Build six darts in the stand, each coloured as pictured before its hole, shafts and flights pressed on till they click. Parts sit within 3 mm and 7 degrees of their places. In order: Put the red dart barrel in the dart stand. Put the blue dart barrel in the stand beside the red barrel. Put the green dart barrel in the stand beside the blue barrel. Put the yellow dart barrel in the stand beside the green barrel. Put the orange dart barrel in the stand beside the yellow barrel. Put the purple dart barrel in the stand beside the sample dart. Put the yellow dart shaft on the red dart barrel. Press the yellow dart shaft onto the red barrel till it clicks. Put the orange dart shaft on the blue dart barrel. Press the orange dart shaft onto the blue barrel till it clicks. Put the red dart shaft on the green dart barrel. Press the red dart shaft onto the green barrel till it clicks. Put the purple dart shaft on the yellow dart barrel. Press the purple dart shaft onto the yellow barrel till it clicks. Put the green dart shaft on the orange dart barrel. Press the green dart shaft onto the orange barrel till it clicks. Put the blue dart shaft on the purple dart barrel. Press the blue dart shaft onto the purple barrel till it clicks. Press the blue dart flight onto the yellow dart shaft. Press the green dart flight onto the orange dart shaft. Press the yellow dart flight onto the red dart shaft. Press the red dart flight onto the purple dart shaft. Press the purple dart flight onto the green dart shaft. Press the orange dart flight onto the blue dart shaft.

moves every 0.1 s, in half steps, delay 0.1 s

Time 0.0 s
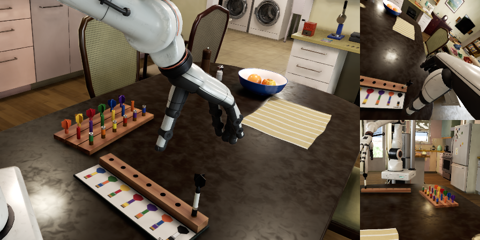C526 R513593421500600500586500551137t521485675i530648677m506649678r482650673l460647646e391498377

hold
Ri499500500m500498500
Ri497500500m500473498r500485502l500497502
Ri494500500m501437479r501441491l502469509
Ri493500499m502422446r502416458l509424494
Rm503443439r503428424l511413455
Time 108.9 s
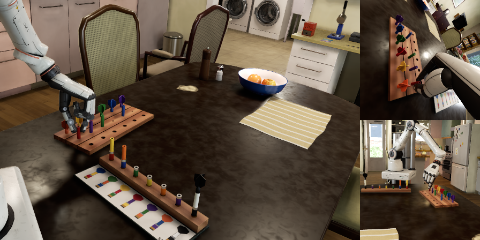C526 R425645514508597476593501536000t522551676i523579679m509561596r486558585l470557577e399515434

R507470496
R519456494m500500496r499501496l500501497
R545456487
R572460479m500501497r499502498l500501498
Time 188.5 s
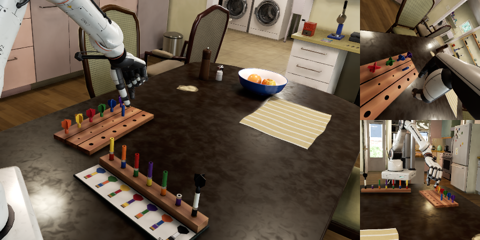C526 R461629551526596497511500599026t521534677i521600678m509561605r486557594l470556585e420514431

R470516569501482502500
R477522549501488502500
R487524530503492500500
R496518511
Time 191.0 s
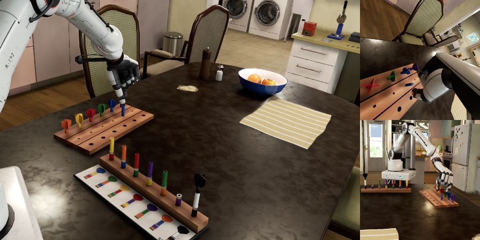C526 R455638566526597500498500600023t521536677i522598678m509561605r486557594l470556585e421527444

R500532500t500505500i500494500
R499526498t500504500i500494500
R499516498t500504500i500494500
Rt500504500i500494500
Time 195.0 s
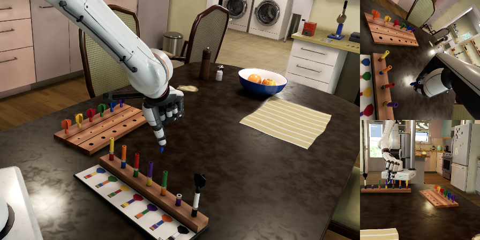C526 R498624468526597504497497600000t521551677i523579679m509564589r486561580l469559572e418499388

R542492397498500501500
R539494396
R533500407
R527506418
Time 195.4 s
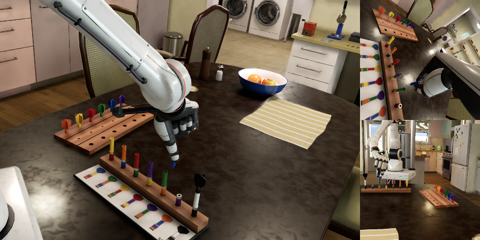C526 R506622449525597505497496600000t521551677i523579679m509564589r486561580l469559572e417498385

R520516440
R513520460
R506518479
R501512492
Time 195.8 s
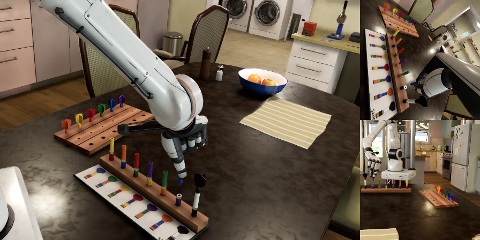C526 R510625434525597504497496600000t521550677i523579679m509564589r486561580l469559572e421499384

R499506498
hold
hold
hold
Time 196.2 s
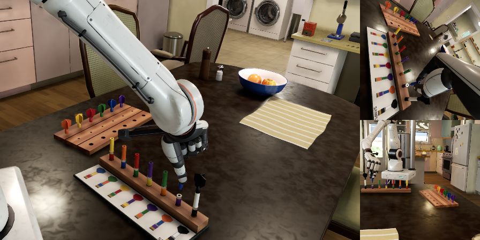C526 R510626434525597503497497600000t521551677i523579679m509564589r486561580l469559572e422499384

hold
hold
R500500500
hold
R500500500
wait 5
R499502498
R499506498
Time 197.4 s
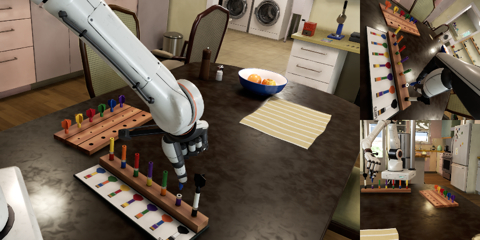C526 R511627434525597503497497600000t521551677i523579679m509564589r486561580l469559572e422499384

R499510498502500499500
R499510498
R497510500
R497510500
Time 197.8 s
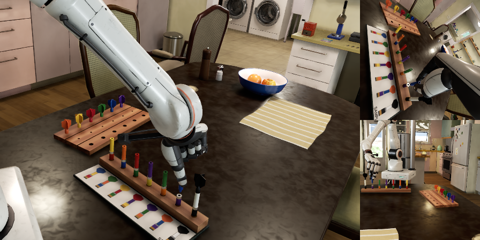C526 R511629434526597504497497600000t521551677i523579679m509564589r486561580l469559572e423499384

R499508498
R499508498
R500506500
R500506500
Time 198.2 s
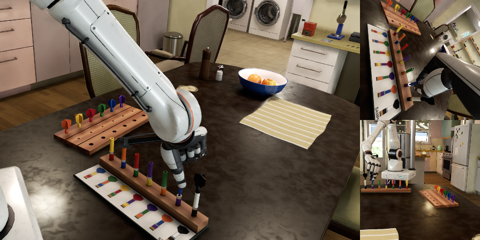C526 R510631434525597504497497600000t521551677i523579679m509564589r486561580l469559572e425500384

R500506500
R500508500
R499508498
R499508498
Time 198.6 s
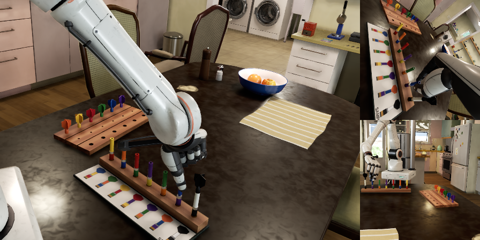C526 R511633434525597504497497600000t521551677i523579679m509564589r486561580l469559572e426500385

Rt500508498
hold
hold
Rt501507498i501493497
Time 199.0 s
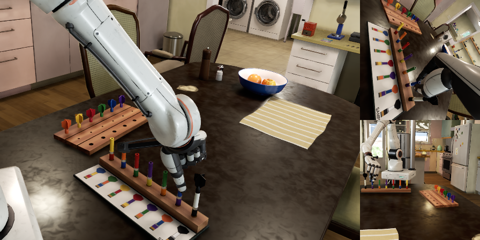C526 R511634434526597504497497600000t521550677i523579679m509564589r486561580l469559572e427500385

R499498498t501503499i501497499
Rt500499500i500501500
R499496498t500499500i500501500
R500492500t500498500i499502500
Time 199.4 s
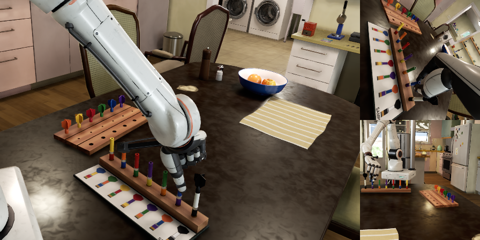C526 R510634434526597504497497600002t520549677i523580679m509564589r486561580l469559572e427500385

R500486500t500498500i499502500
R498474504502500499500t501495500i499506500m500500502r500499501l500499501
R496464511504498499500t501491500i499511500m500499507r500500505l500499502
R494466524508498501500t501487499i499515499m500499505r500498505l501497508
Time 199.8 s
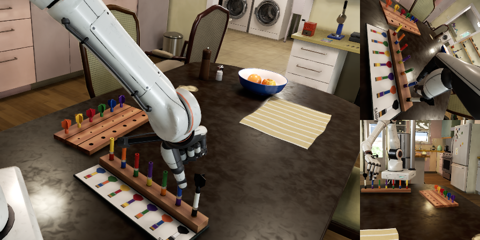C526 R510629435526596505497496600007t521545677i522583679m509564590r486560580l469559573e424500384

R495478531513496502500t500488499i499514499m500498509r500497509l501497506
R497490527511496501500t500494500m499501506r500499506l502497505
R497500518510498499500m499502506r500500505l501499504
R498506510m500500503r500500503
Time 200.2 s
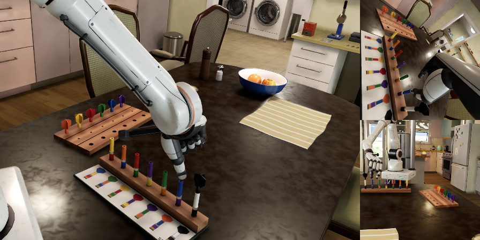C526 R510625441525596513495488599026t521533676i521599678m509563600r486558589l470555580e423499384

R498508501m500500503r500500503
R496514495r500500503l500500502
R492520491498500501500m500500503r500499502l500501502
R489526491
